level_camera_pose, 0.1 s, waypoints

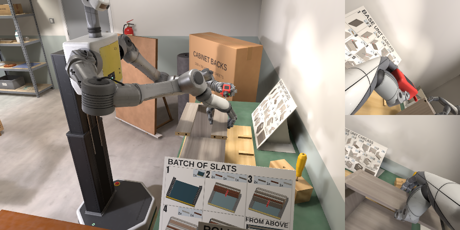R 184 496 904, 7 98 21, 97 -2 -22, 53, tips 13 17 134, 25 86 135, 7 87 135, -11 87 131. L 290 515 1303, -22 -11 -97, -97 0 23, 35, tips 14 -25 134, 20 -77 135, 5 -76 135, -12 -64 130. Base. Camera 1509, -1 45 89, 100 3 0
R546624476507598521597498478053t500500500i500500500m500500500r500500500 L572629576478489403403500523035t500500500i500500500m500500500r500500500 B500500500

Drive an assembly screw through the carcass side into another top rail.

R546624476507598521597498478038t505554478i497466491m499482496r500492499 L572629573478487403403500523020t499449476i502533487m501521491r500494502
